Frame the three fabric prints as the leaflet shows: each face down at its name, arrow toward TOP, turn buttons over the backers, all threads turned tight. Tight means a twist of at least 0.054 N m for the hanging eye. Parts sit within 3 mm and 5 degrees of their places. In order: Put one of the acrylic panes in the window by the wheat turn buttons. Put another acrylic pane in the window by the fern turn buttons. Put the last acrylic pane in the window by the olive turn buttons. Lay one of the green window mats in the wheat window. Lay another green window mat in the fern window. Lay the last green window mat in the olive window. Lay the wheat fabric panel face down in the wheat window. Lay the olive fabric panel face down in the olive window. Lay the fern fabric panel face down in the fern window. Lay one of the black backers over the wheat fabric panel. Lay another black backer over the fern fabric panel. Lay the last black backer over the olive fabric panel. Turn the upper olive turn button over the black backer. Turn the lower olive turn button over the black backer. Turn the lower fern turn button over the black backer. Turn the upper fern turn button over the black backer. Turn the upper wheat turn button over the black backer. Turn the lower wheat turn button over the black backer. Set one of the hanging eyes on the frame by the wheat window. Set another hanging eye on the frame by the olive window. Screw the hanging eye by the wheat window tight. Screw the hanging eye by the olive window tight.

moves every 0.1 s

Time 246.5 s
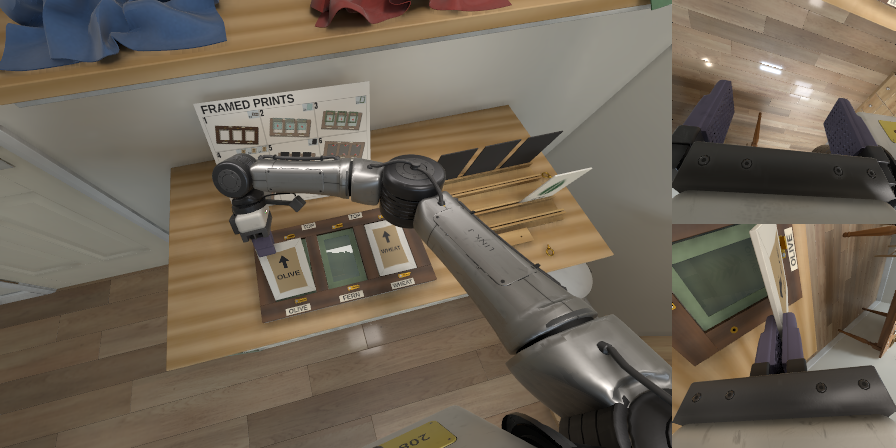C566 R463639294520576438514436425003e534595308 L407560216500600500594500534094e399510134 E480566

R498510501
R497503500500500501500
R501500500500500504500
R505500501499500506500
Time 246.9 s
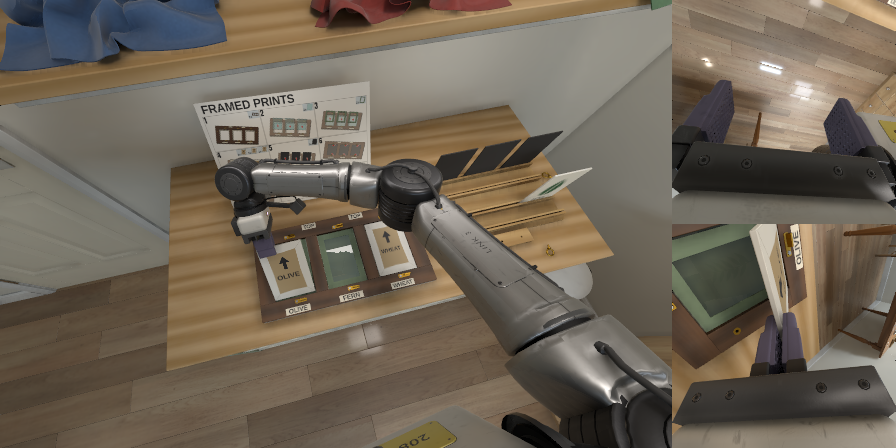C566 R463642294518576438516436425003e534597307 L407560216500600500594500534094e399510134 E480566

R505502501
R502504500499500501523
hold
R500501500500500500500
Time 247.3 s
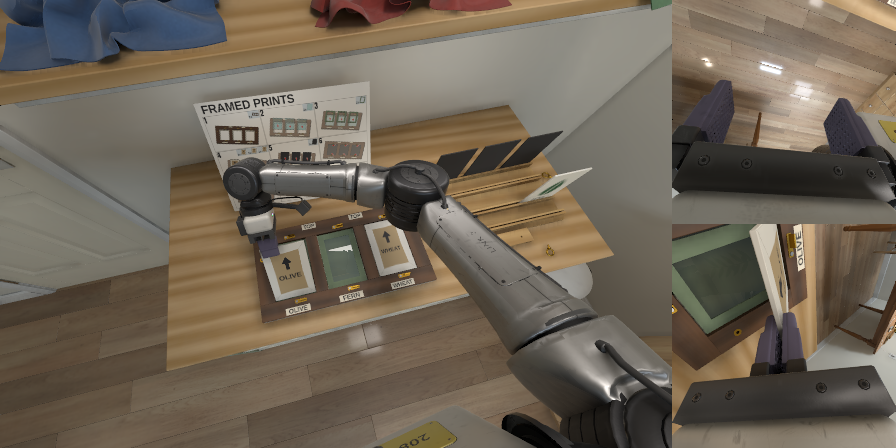C566 R464643294515576437518435426003e537598308 L407560216500600500594500534094e399510134 E480566

hold
hold
hold
hold
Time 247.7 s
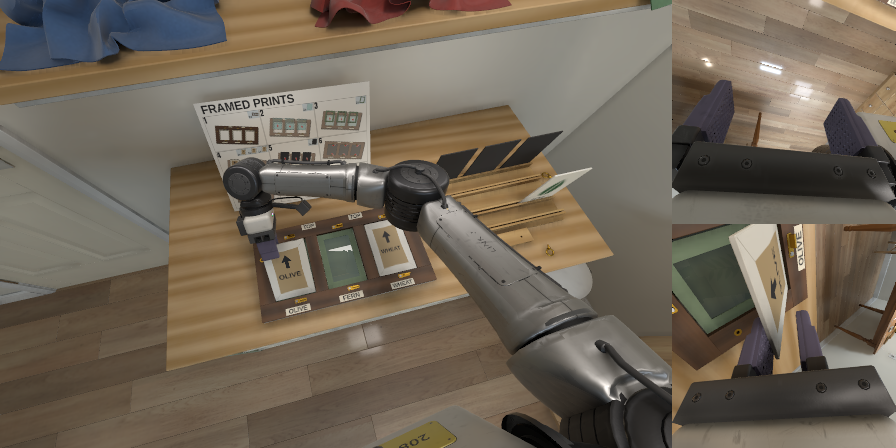C566 R464643294515576437518436426026e537598308 L407560216500600500594500534094e399510134 E480566

hold
R500502501
R499513508
R497525514
R496531515
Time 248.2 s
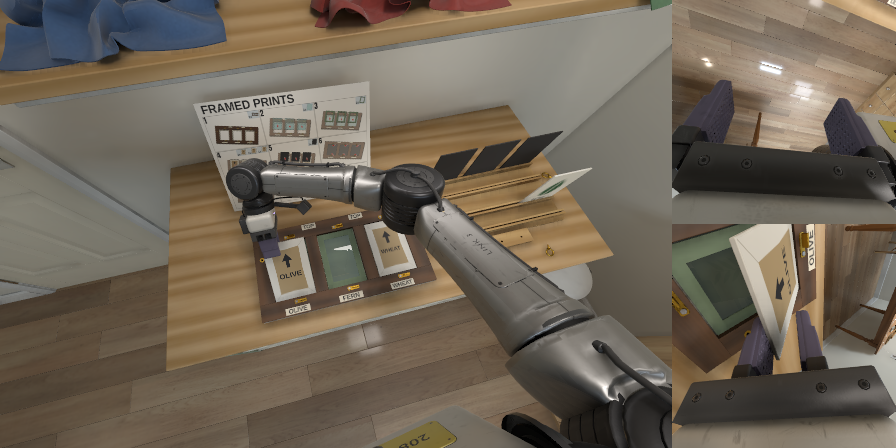C566 R464648298515576437518435426026e534600306 L407560216500600500594500534094e399510134 E480566

R496530513
R498528510e487505491
R498524508
R498516509
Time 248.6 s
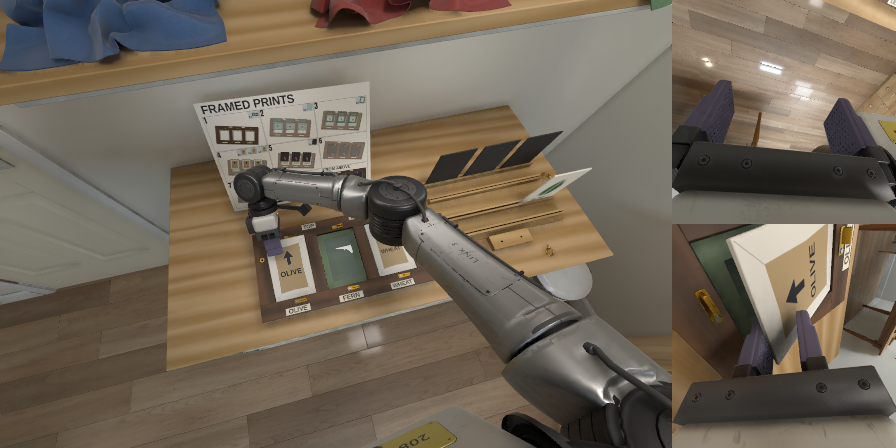C566 R462660302515576437518435426026e528603302 L407560216500600500594500534094e399510134 E480566

R497509510
R497502511
R498497510
R498493508
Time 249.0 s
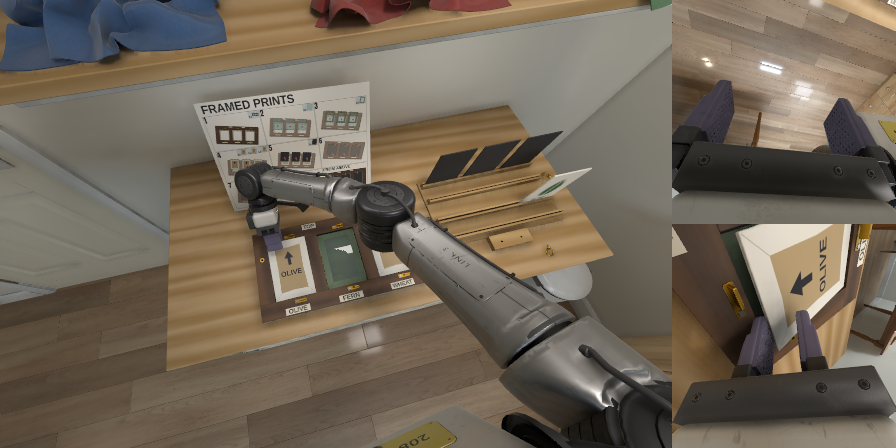C566 R461662307515576437518435426026e523602300 L407560216500600500594500534094e399510134 E480566

R498489507
R499481502
R501475497
R503476494
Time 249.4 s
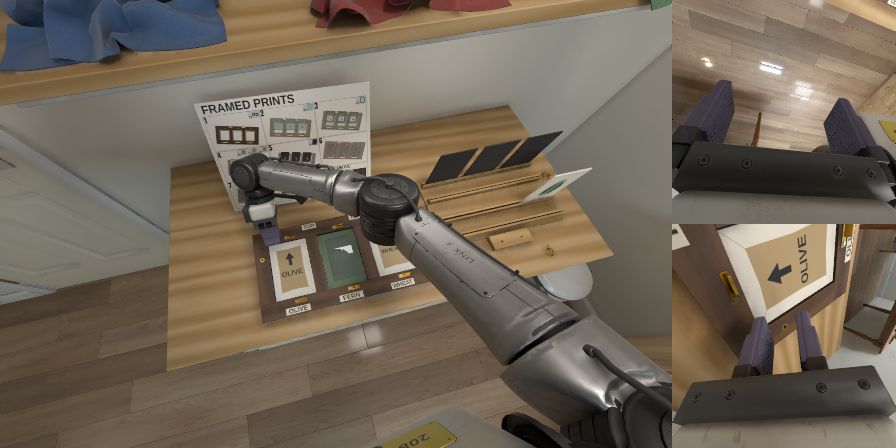C566 R461654308515577437518436426026e526599302 L407560216500600500594500534094e399510134 E480566

R502482493
R500490496
hold
hold
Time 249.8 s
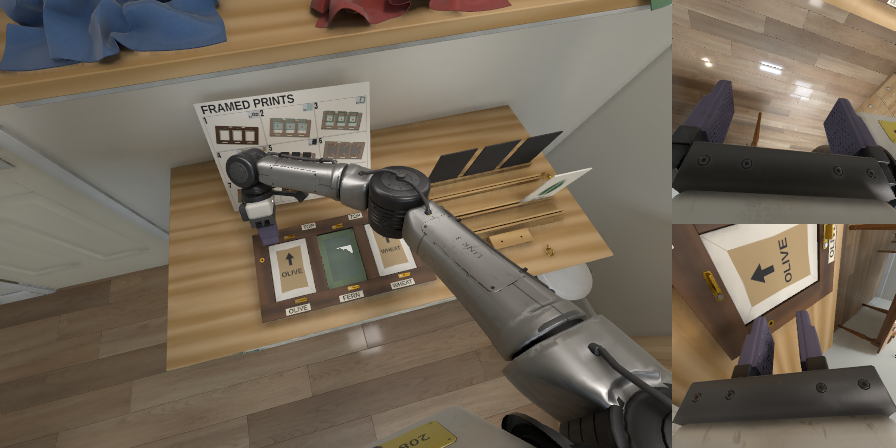C566 R461649306515577438518436425026e529598304 L407560216500600500594500534094e399510134 E480566

R501500499
hold
R500500500
R501500501
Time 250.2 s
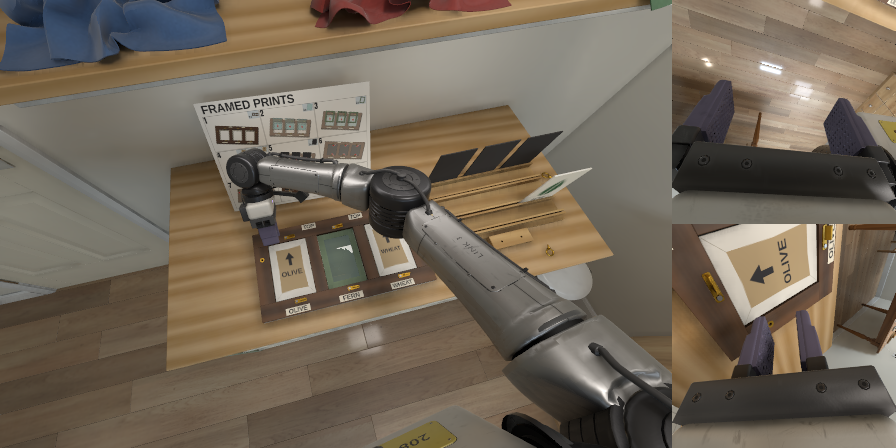C566 R462649306515576437518436426026e529598304 L407560216500600500594500534094e399510134 E480566

R507498502501500500500
R517496504502500501500e523496512
R533493507504500501500
R546491510505500501500
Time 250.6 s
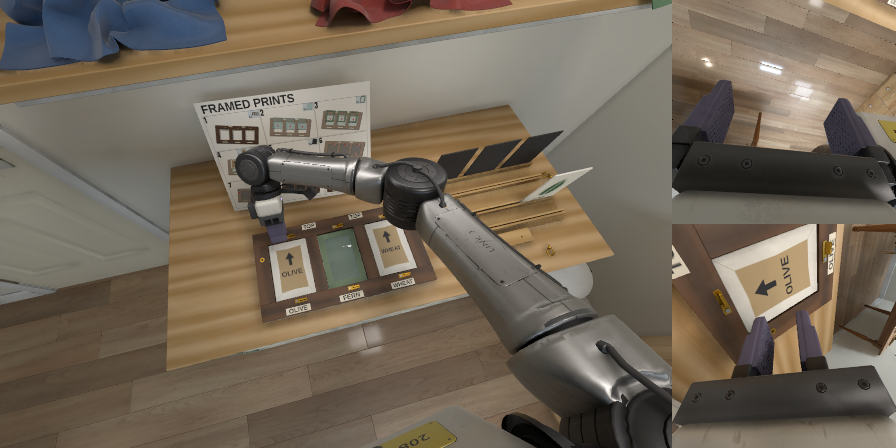C566 R469647307515579440518438424026e539596309 L407559216500600500594500534094e400510134 E480566

R555489512506500502500
R557487512507500502500
R558486512507500501500e562485510
R558487512506500501500
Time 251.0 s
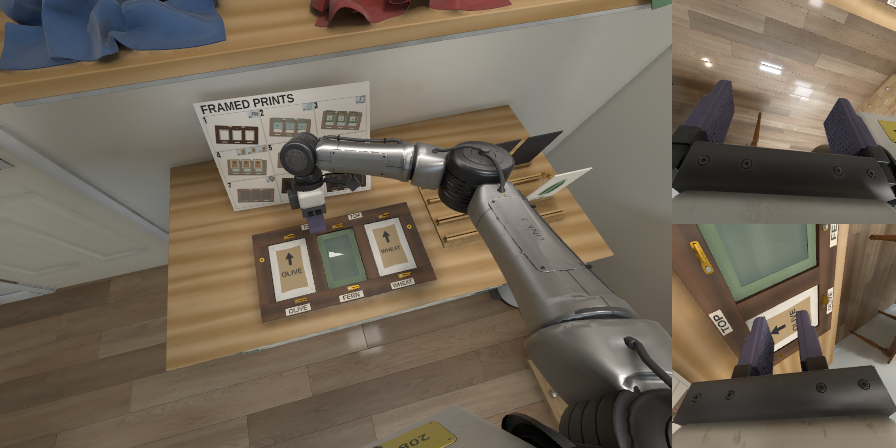C566 R493642312512585449520447417026e566593315 L407559216500600500594500534094e399510134 E480566

R559488513506500502500
R559488512507500501500
R558487512507500501500
R557487513506499501500
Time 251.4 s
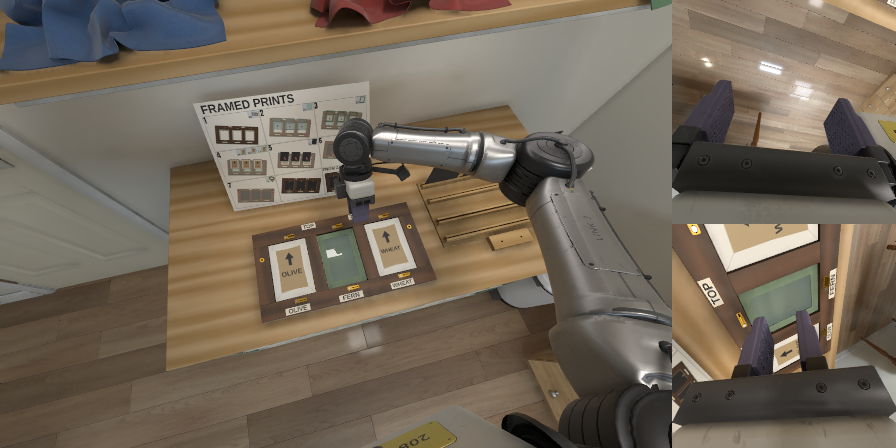C566 R518637317510590458521457412026e592587313 L407560216500600500594500534094e399510134 E480566

R558487512506499501500e553482485
R558487512507500501500
R558487512507500502500
R558488512507500502500
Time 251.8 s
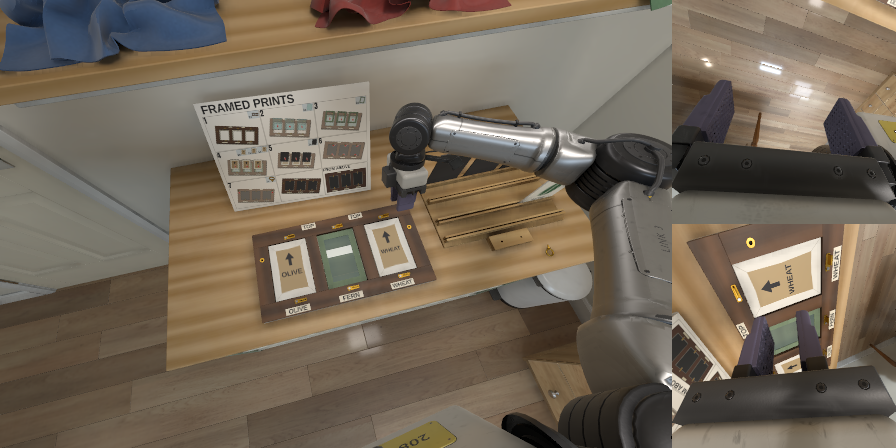C566 R544631323508594467522466409026e614580305 L407560216500600500594500534094e399510134 E480566

R557490512506500501500
R557493513506500501500
R557496513507500501500
R558499512507500501500
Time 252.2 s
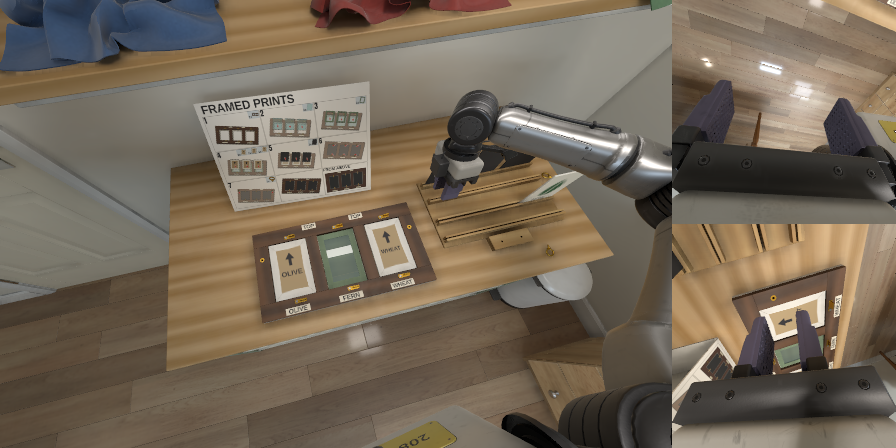C566 R569628328506597477523476406026e632575292 L407560216500600500594500534094e399510134 E480566

R559501512507500501500
R559501513507500502500
R559500512507500502500
R560501512507500501500
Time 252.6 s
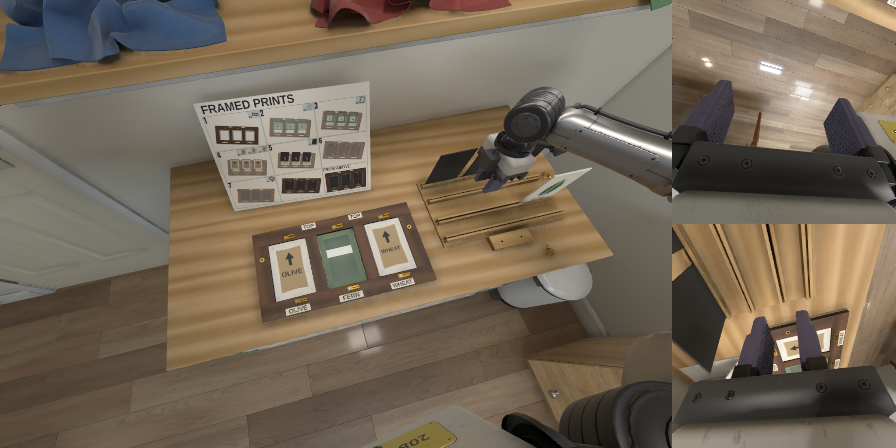C566 R594628333503599487523486404026e645570278 L407560216500600500594500534094e399510134 E480566

R560501513507500501500
R559500513507500501500
R559500512506500501500
R559501512505500501500
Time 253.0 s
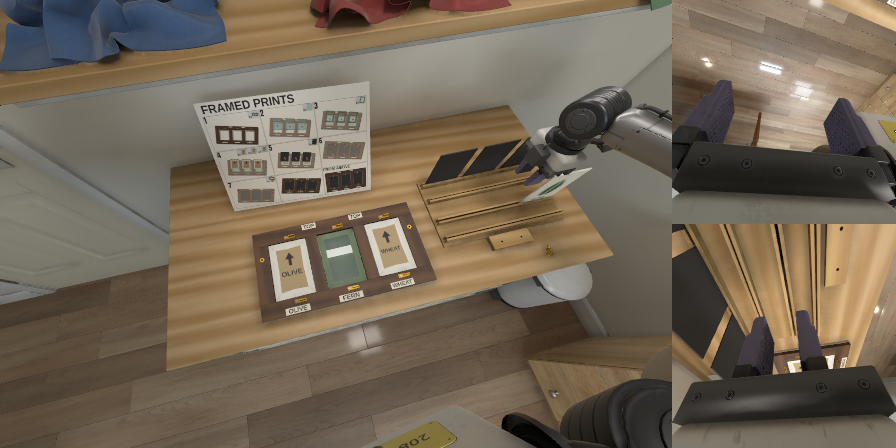C566 R620628339501600496524496403026e651566267 L407560216500600500594500534094e399510134 E480566

R559501512504500501500
R559500512
R556500511
R551500510
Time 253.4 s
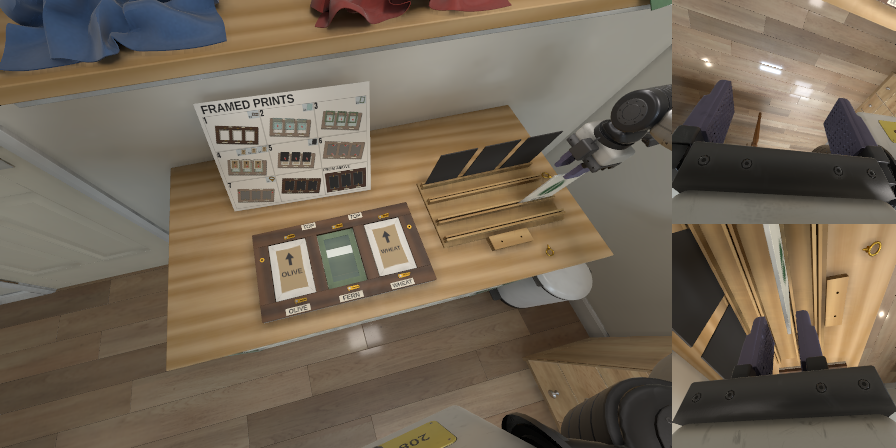C566 R645629344500600500524500403026e652565264 L407560216500600500594500534094e399510134 E480566

R537501507
R523501505
R510500503
hold
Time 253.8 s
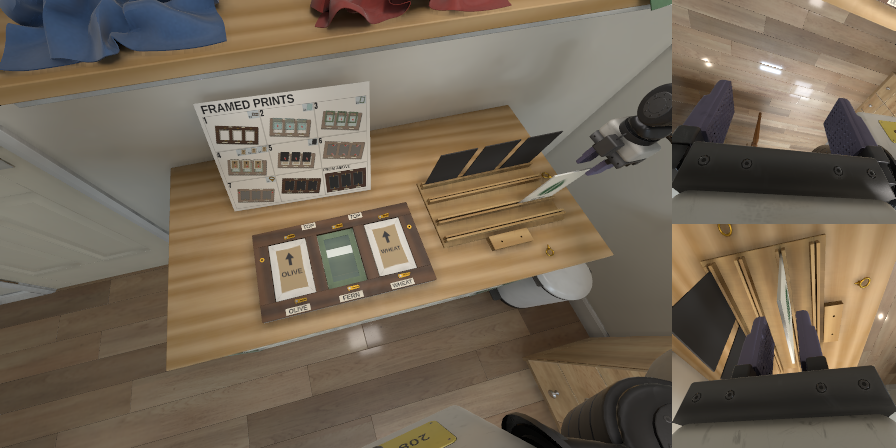C566 R657629346500600500524500403026e652566266 L407560216500600500594500534094e399510134 E480566

hold
hold
hold
R500508500
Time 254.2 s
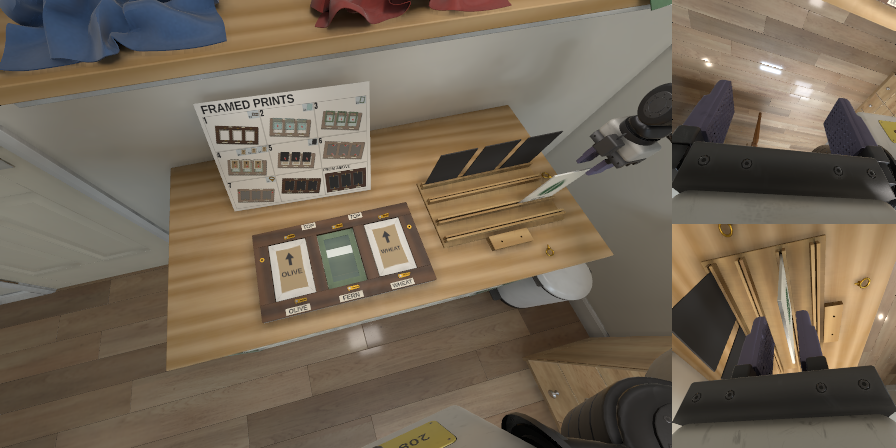C566 R657629346500600500524500403026e652566266 L407560216500600500594500534094e399510134 E480566

R500515500
R499518500
R500517501500500500474
R500511501
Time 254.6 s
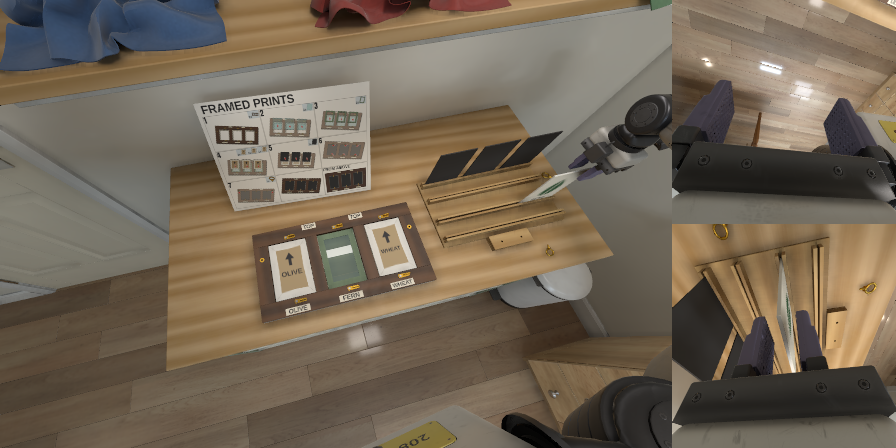C566 R657636346500600500524500403026e651568268 L407560216500600500594500534094e399510134 E480566

hold
hold
hold
hold
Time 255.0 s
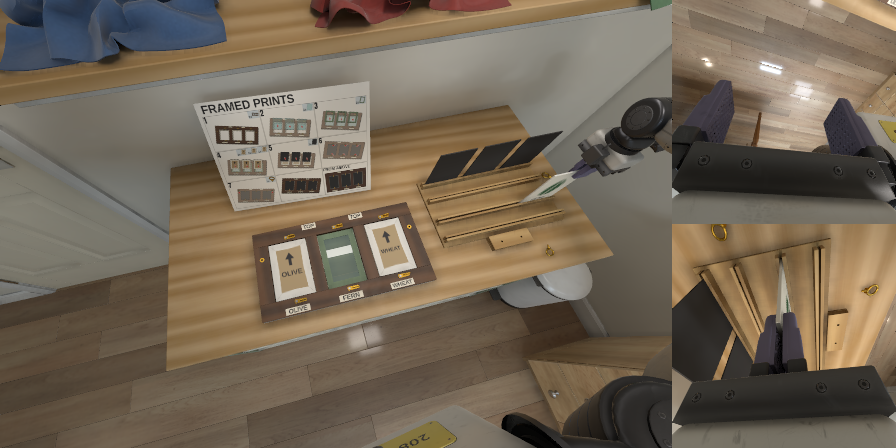C566 R657637346500600500524500403004e651568268 L407560216500600500594500534094e399510134 E480566

R500499500
R500494500
R500488500
R496481499
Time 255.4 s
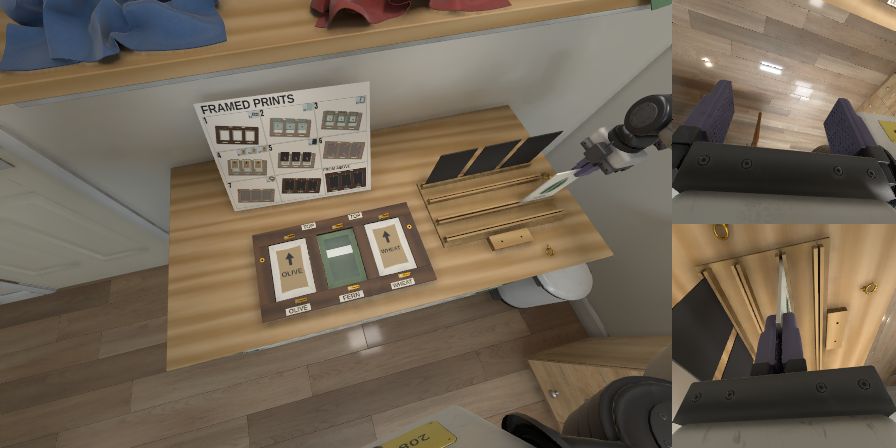C566 R657634346500600500523500403003e651568267 L407560216500600500594500534094e399510134 E480566

R489476497500501500500
R474479494500503500500
R459486490500507500500
R446492486499516500500
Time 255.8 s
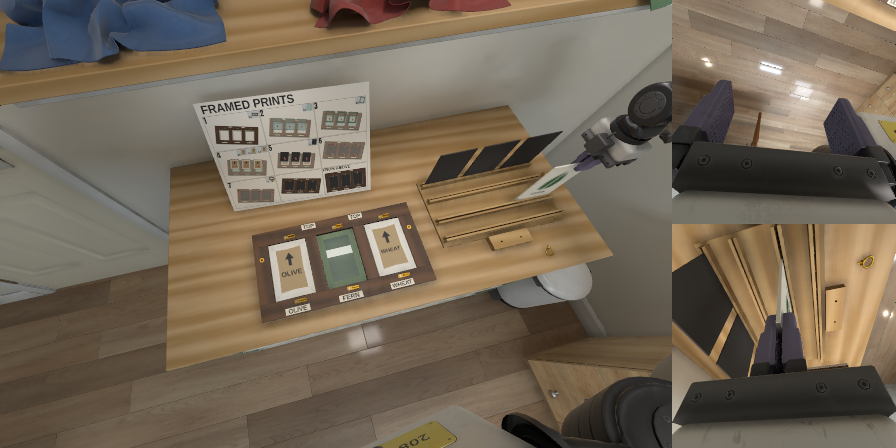C566 R646626343501600500518500402003e653565263 L407560216500600500594500534094e399510134 E480566

R441495484499526500500
R439497484499532500500
R438498484498536500500
R438498484497538499500
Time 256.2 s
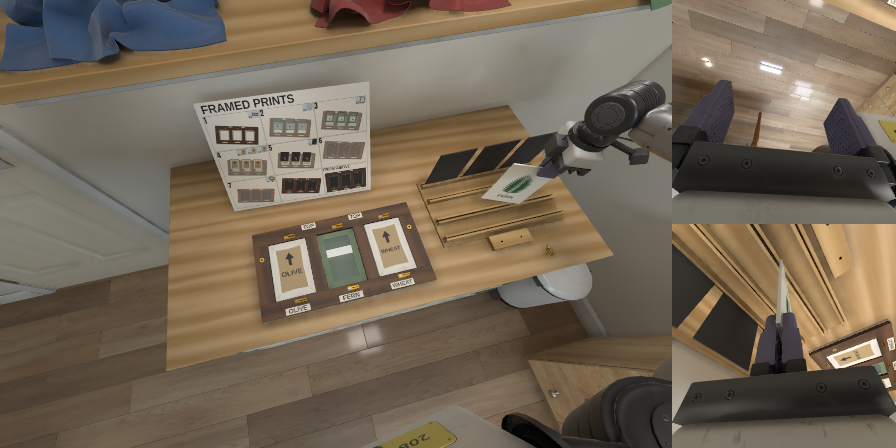C566 R621624337501600498474499403003e653564264 L407560216500600500594500534094e399510134 E480566

R438498485497538498500
R438499485497537498500
R438501484496537497500
R438501483495538495500e479514533
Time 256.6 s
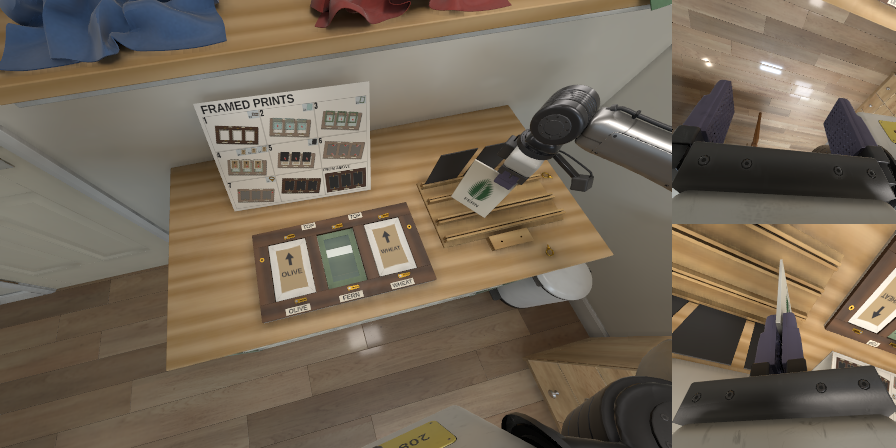C566 R594623330503600493427497432003e648570273 L407560216500600500594500534094e399510134 E480566

R438501483495538494500e475512536
R438501483495538493500e469516538
R438501483495538492500e465519538
R438501483494538491500e460518538
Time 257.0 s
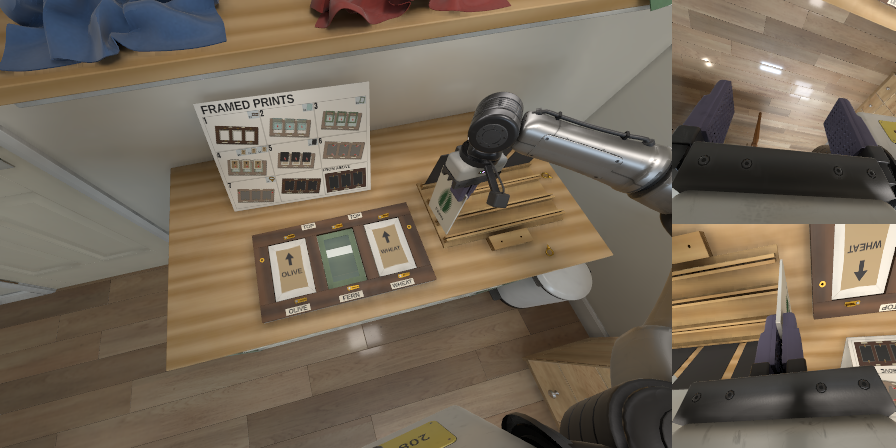C566 R567624322507598482402504481003e635577289 L407560216500600500594500534094e399510134 E480566

R439501483494538489500e455515538
R440503483494537487500
R440505482494536486500
R439508482493536485500
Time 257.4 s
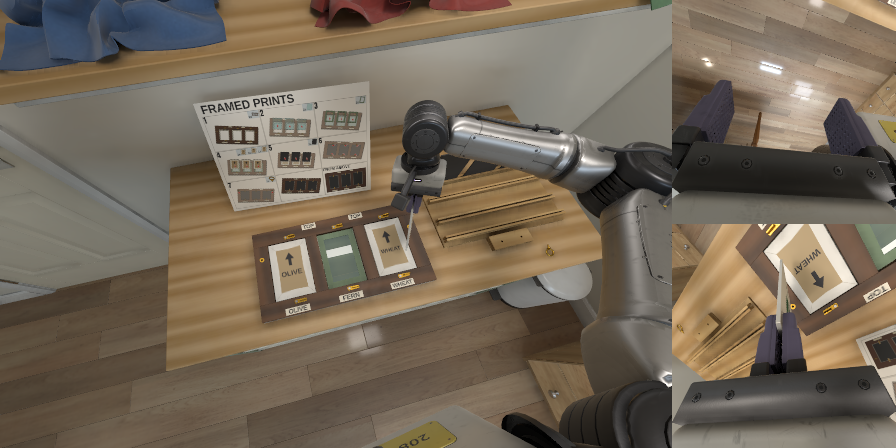C566 R541625315512594468409523534003e613583305 L407559216500600500594500534094e399510134 E480566

R439510482493536483500e442506526
R440511482493535480500e439501523
R440511483494534479500e438502518
R443512483494531478500e439501513
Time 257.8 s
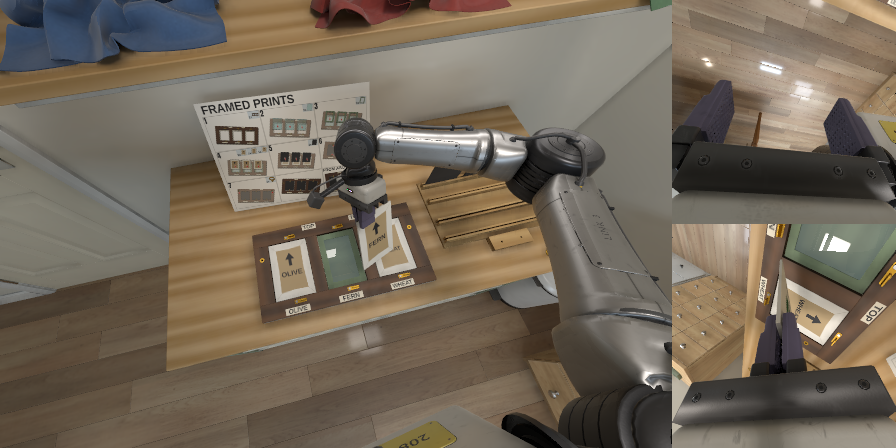C566 R515630307517586451447550568003e587586314 L407560216500600500594500534094e399510134 E480566

R447512484494528479500e443496509
R461514489495521485500e457494505
R476516494497514491500e474500501
R490514497499507495500e488504499
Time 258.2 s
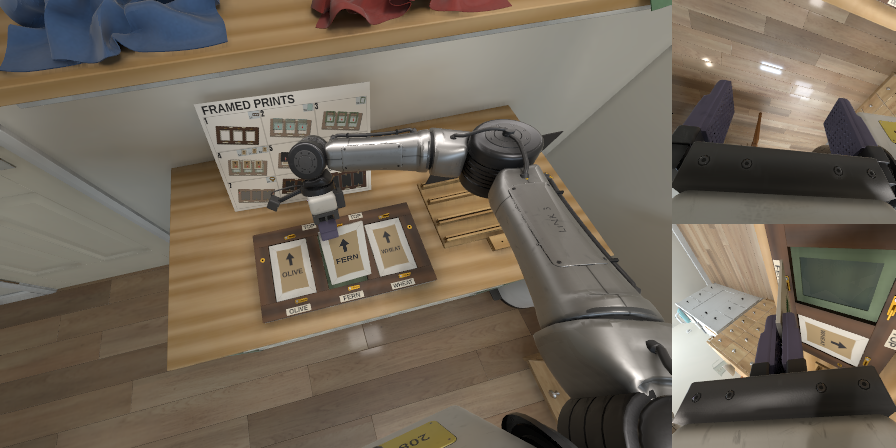C566 R497636302519577439484564575003e568585317 L407560216500600500594500534094e399510134 E480566

R498510499
hold
hold
R500500500
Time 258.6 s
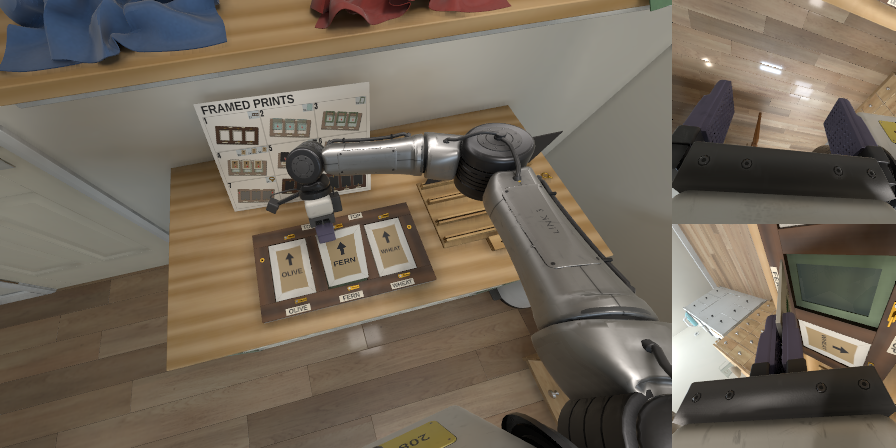C566 R497638302520577439486564576003e567586317 L407560216500600500594500534094e399510134 E480566

hold
R500501500
R499506500
R498511500
R497509499
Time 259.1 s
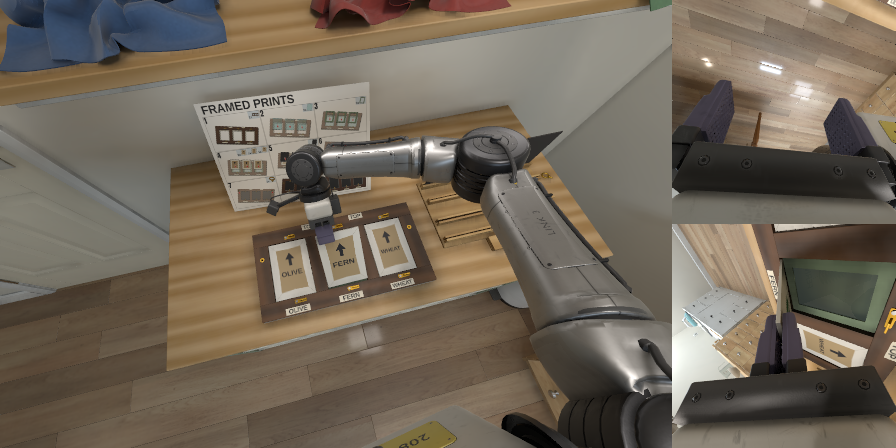C566 R496642302520576439486564575003e566588316 L407560216500600500594500534094e399510134 E480566

R497503499500500501500
R500500501499500504500
R504501501499500506500
R504502501499501505500
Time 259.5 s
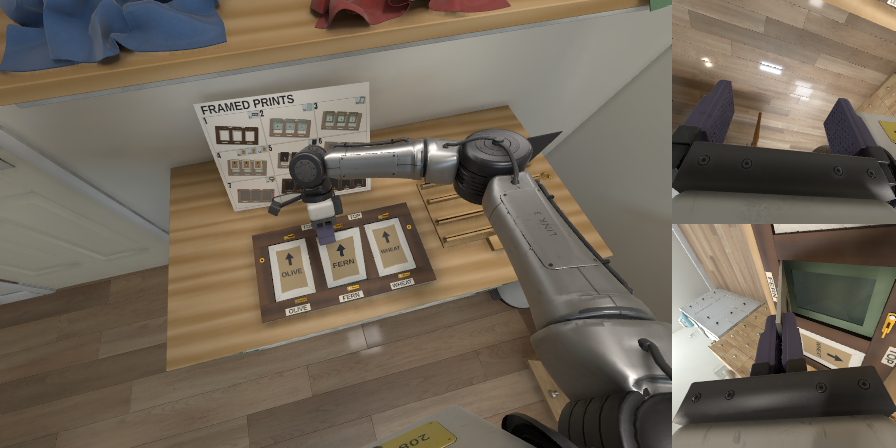C566 R497642302516577438483564575003e567589316 L407560216500600500594500534094e399510134 E480566

R502503500499501503523
hold
hold
hold
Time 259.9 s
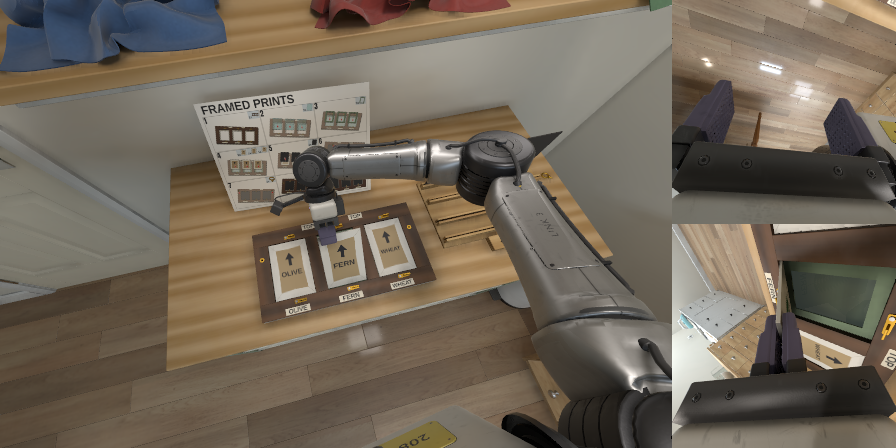C566 R497643302515577437482564574008e569589316 L407560216500600500594500534094e399510134 E480566

hold
hold
hold
hold
R500503501
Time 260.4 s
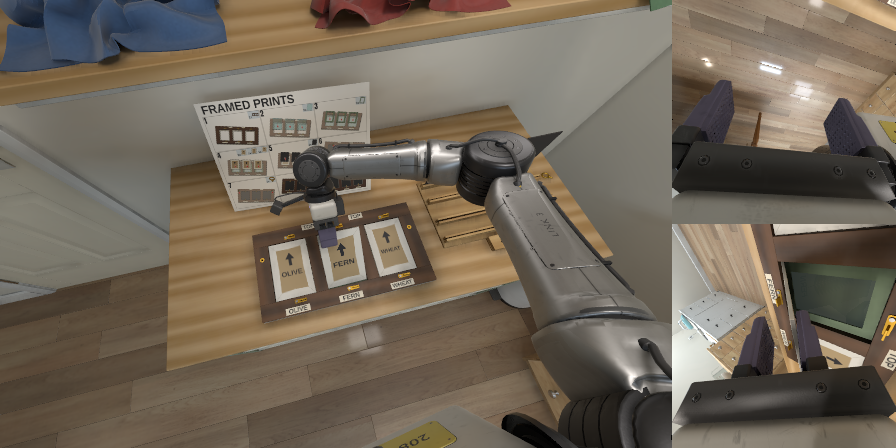C566 R497643302515577437482564574026e569590316 L407560216500600500594500534094e399510134 E480566

R498514508
R497525515
R496530516
R497531513
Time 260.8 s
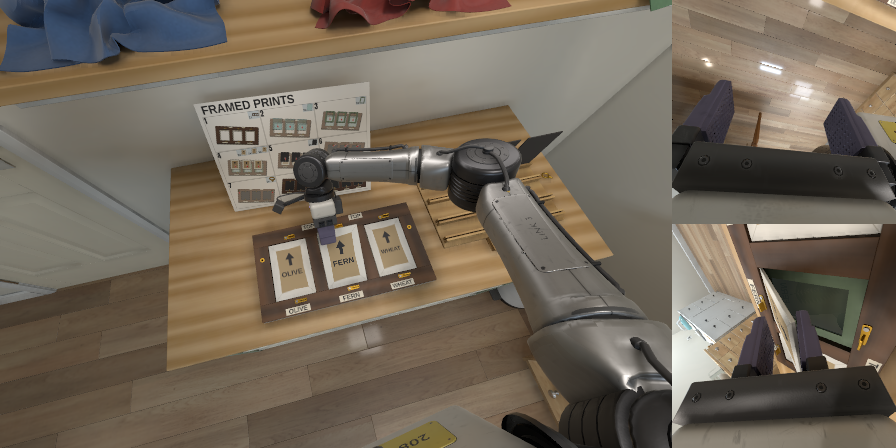C566 R496652307515576437482565574026e565594314 L407560216500600500594500534094e399510134 E480566

R498528510
R498524507
R498516509
R498508510
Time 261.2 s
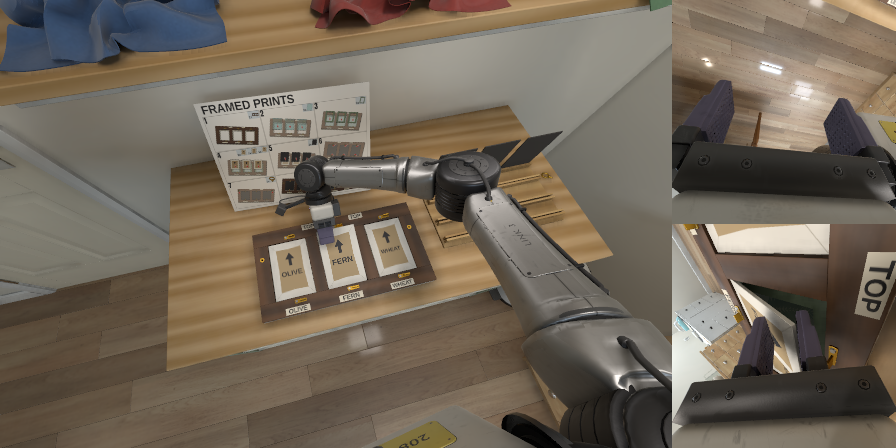C566 R495662311515576437482565574026e560599312 L407560216500600500594500534094e399510134 E480566

R497501511
R497497510
R497493509
R498489507
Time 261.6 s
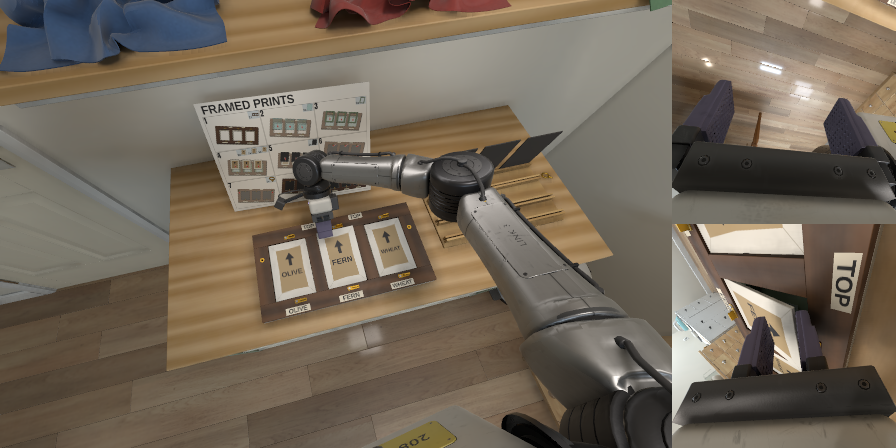C566 R494661315515576437482564574026e557598312 L407560216500600500594500534094e399510134 E480566

R500482502
R501476497e509486506
R502476494e510485506
R502481493
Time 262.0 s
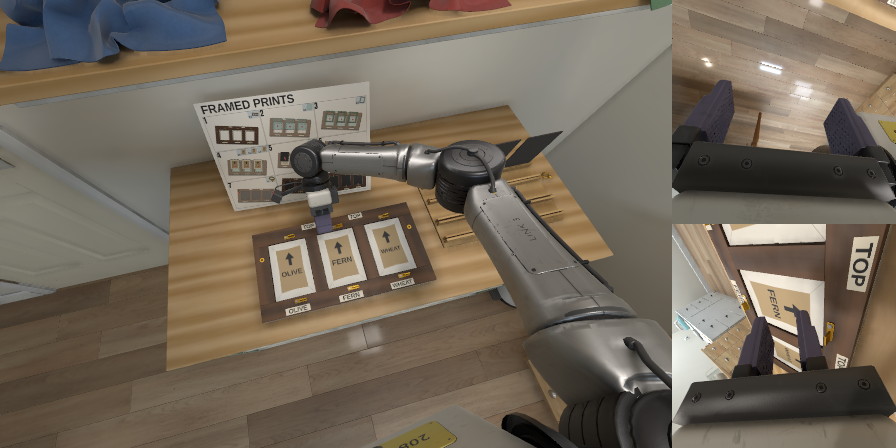C566 R494652315515577438482564575026e560593315 L407560216500600500594500534094e399510134 E480566

R501490495
hold
hold
R500500500
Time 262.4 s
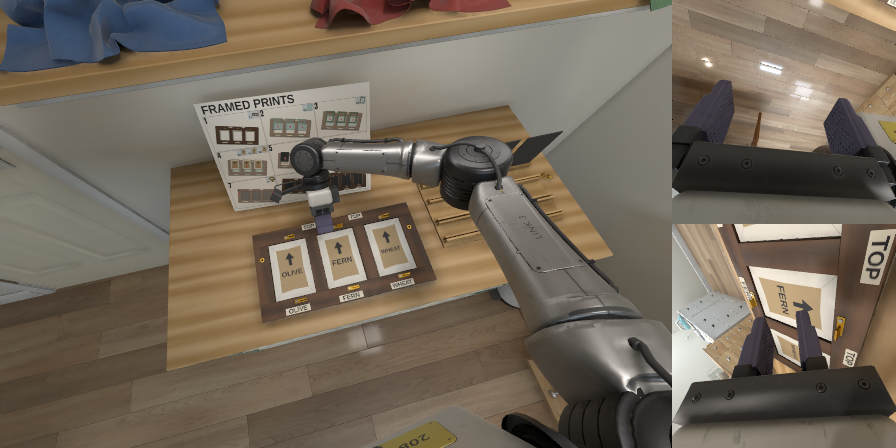C566 R495649313515577437482564575026e562592315 L407560216500600500594500534094e399510134 E480566

R501499500500499500500
R506498503501494504500
R512496507501488510500
R522493512502477518500
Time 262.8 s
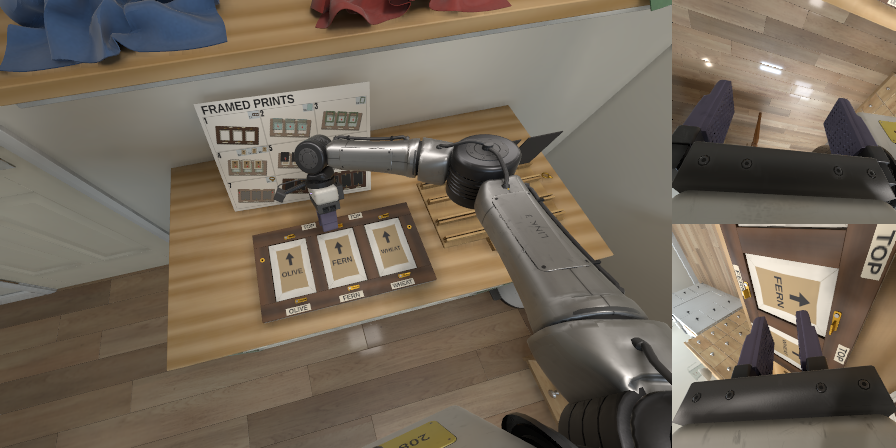C566 R498648315515579440466561572026e564591315 L407560216500600500594500534094e399510134 E480566

R530490517503467524500
R535488520503461527500
R537487521504459528500e539488500
R538487522504457527500e540486498
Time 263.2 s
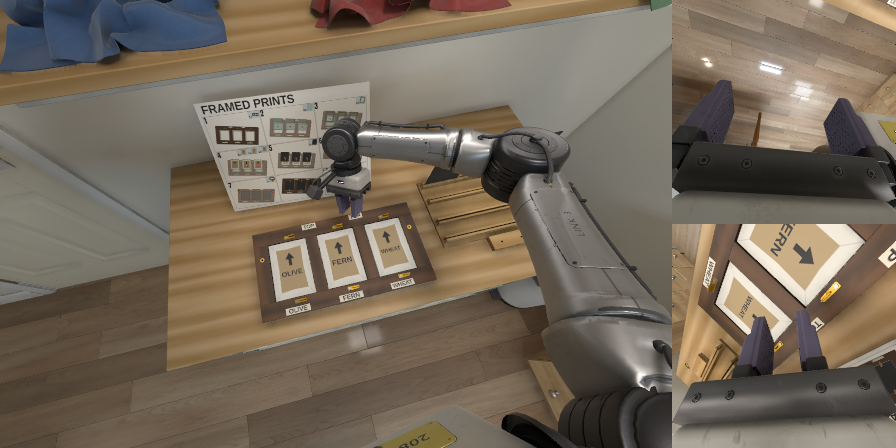C566 R513643324512588453413532538026e580587316 L407560216500600500594500534094e399510134 E480566

R538487522505455525500
R537487521505454522500
R537487521505454520500
R537487521506453519500
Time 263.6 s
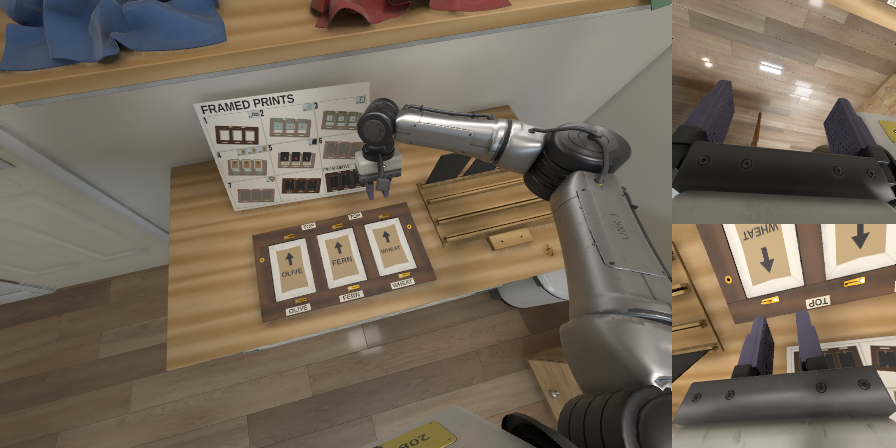C566 R530637333509594468404500473026e596582313 L407560216500600500594500534094e399510134 E480566

R537487521506452518500e535486489
R537487521507452515500
R537487522508451513500
R536488521508451511500
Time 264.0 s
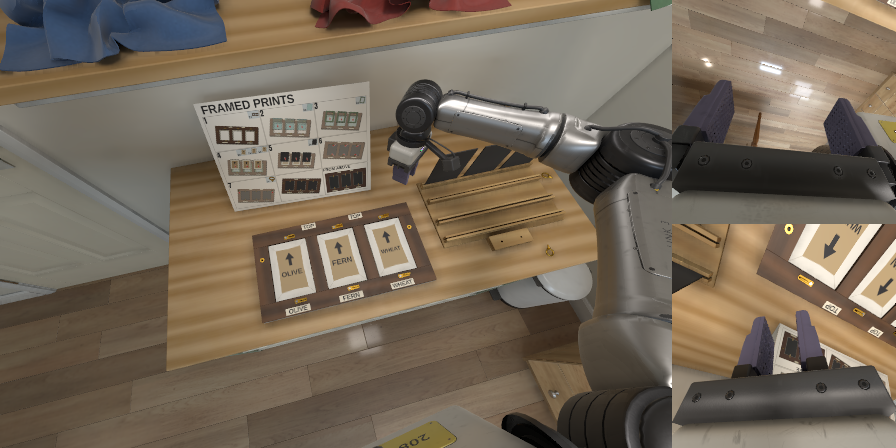C566 R546631342505599484447489416026e611577308 L407560216500600500594500534094e399510134 E480566

R537489521508451509500
R537492522508453507500
R539496522508457505500
R541500522506468503500e522492485
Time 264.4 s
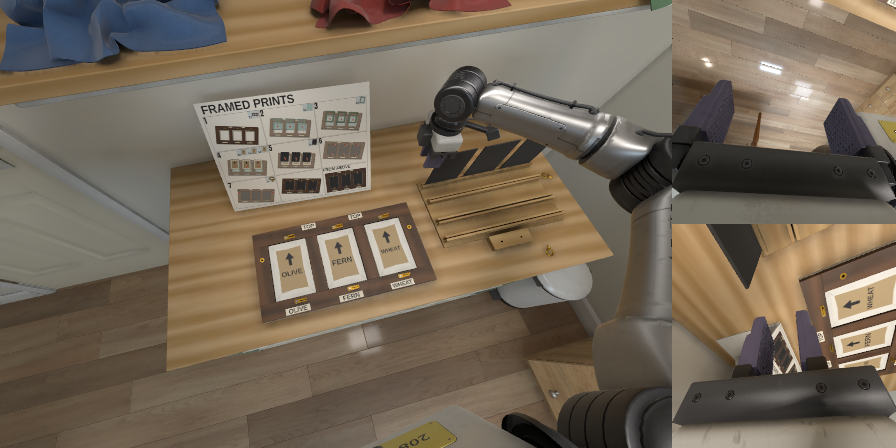C566 R562629352501600498511497401026e622574301 L407560216500600500594500534094e399510134 E480566

R542501522504480502500
R534500518502490501500
R523501512
R511501506
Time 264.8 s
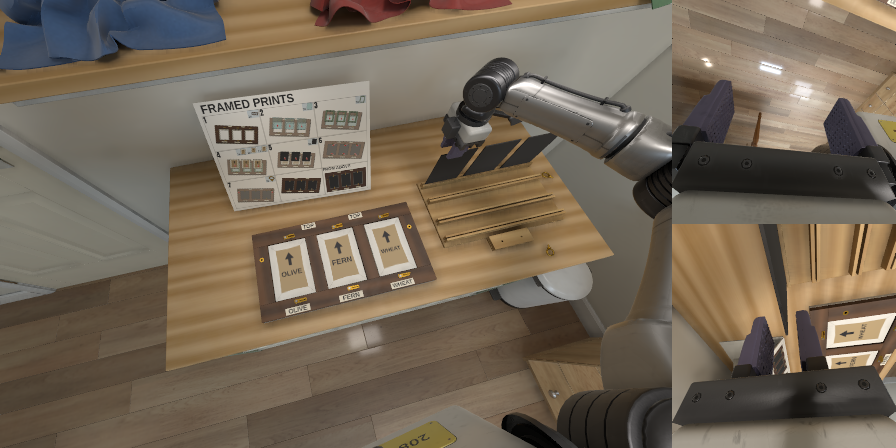C566 R575629358500600500524500403026e628572297 L407559216500600500594500534094e399510134 E480566

hold
hold
hold
hold
R500507500
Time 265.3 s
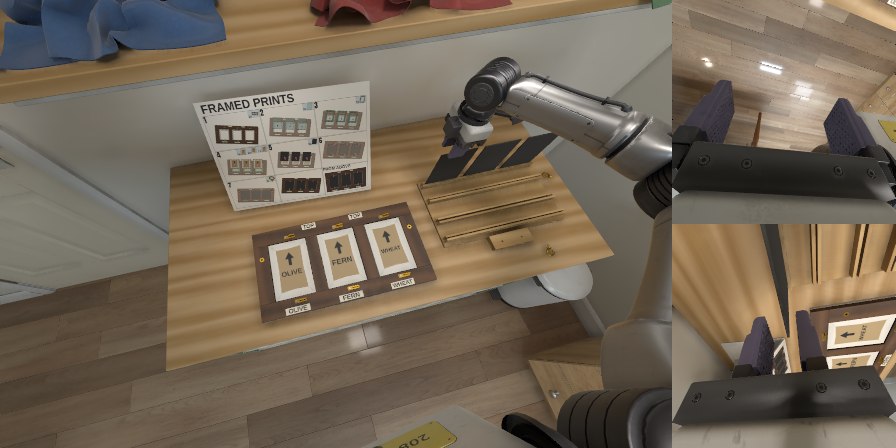C566 R575629359500600500523500403026e628572297 L407559216500600500594500534094e399510134 E480566

R500514499
R500518499
R500517499500500500474
R500510500
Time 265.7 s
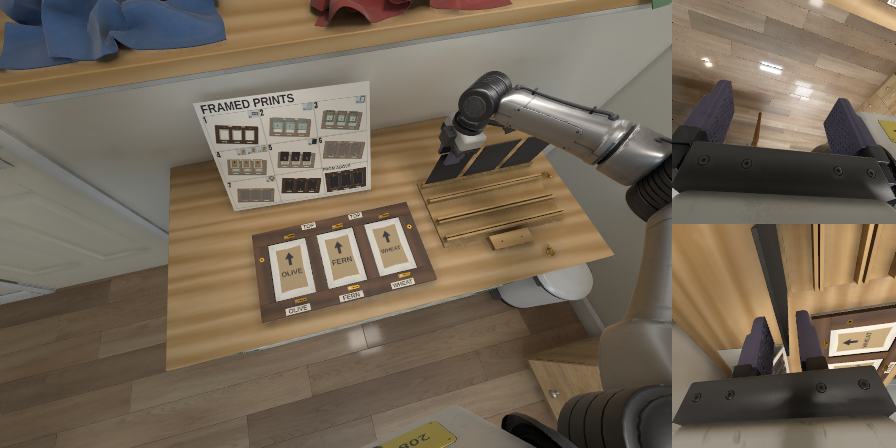C566 R575636358500600500523500403026e627575297 L407559216500600500594500534094e399510134 E480566

hold
hold
hold
hold
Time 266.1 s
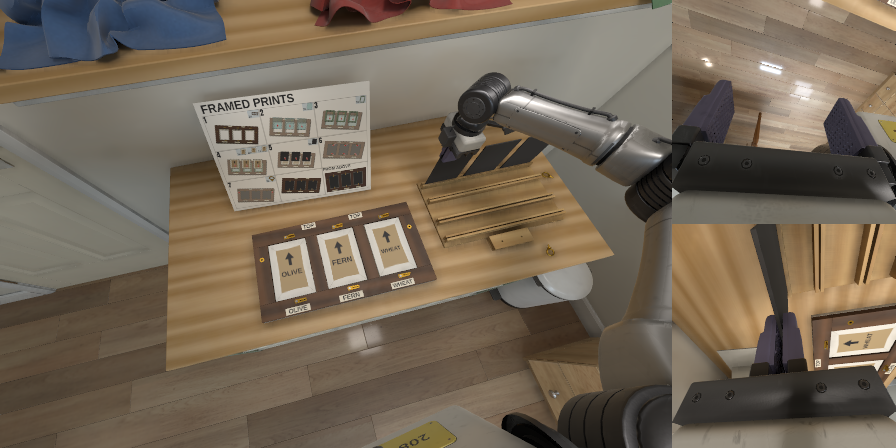C566 R575636358500600500523500403003e627575297 L407559216500600500594500534094e399510134 E480566

hold
hold
hold
R500496500
R500490499
